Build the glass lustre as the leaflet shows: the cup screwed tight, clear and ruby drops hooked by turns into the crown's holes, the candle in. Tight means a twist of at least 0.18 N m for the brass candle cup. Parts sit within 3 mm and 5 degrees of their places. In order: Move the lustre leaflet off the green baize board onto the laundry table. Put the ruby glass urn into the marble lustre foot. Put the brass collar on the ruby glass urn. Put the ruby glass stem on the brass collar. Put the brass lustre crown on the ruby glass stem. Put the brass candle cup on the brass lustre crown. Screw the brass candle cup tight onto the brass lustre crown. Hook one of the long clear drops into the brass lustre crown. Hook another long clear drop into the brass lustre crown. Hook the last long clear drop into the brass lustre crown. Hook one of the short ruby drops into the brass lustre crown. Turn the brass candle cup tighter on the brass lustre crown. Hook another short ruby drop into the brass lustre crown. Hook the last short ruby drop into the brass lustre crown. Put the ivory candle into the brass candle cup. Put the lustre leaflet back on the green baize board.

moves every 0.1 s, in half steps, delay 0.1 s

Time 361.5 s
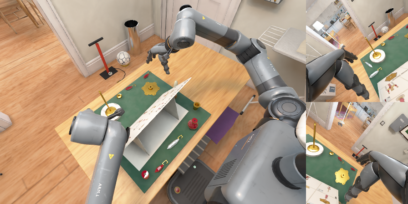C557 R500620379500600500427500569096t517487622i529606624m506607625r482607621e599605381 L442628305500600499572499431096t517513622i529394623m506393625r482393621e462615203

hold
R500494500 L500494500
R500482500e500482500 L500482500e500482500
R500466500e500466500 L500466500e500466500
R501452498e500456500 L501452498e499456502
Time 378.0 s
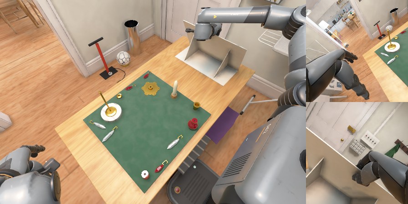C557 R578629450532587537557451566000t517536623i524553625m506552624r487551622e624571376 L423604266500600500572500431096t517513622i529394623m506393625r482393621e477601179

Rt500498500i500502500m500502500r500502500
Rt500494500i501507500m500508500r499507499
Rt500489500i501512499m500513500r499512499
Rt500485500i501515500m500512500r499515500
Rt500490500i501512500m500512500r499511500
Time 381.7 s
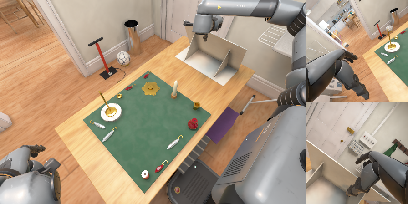C557 R571615437527589536560455566054t517498624i528593625m506544575r487540567e626567374 L423604266500600500573500431096t517513622i529394623m506393625r482393621e477601179

R468504384497506522500t500512500i499487500e506488495
R467510374497506525500t500511500i499490500e502484494
R469516372497506525500t500504500e492476494
R470522373495506524500t500502500e482472494
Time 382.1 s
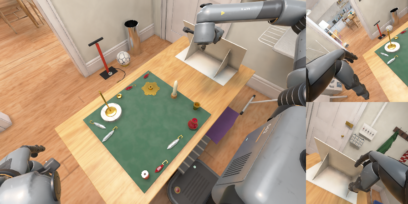C557 R564617412512593535569466564033t517512624i526579625m506544575r487540567e627565373 L423604266500600500573500431096t517513622i529394623m506393625r482393621e477601179

R473528373494506523500t500501500i500499500e474476499
R475534374494506523500t500502500e463480500
R475540374495506524500t500503500e450468498
R476548375497504522500i500495500m500500499e431456493
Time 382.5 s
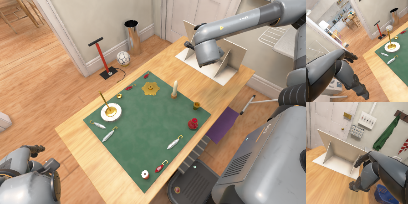C557 R558623385497594533576480562031t517513624i526577625m506544575r487540567e622560373 L423604266500600500573500431096t517513622i529394623m506393625r482393621e477601179

R479554377496504519500i500499500e415458488
R480560380496506519500i500501500e403480495
R482564384495506521500e395502496
R483572387495504521500m500500501
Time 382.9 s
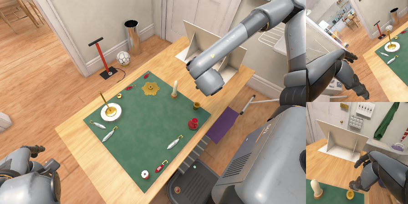C557 R552635359484593532580493560029t517515624i526576625m506544574r487540567e604553371 L423604265500600500573500431096t517513622i529394623m506393625r482393621e477601179

R483578392496504519500
R484578398497504518500
R488572410496504517500
R490560431495502514500
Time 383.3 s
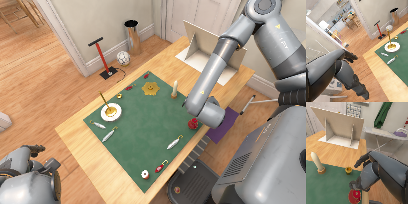C557 R549651337472590532582505557029t517515624i526577625m506544575r487540567e577560369 L423604266500600500573500431096t517513622i529394623m506393625r482393621e477601179

R494544454496500509500
R499524474
R500510490499500502500
hold
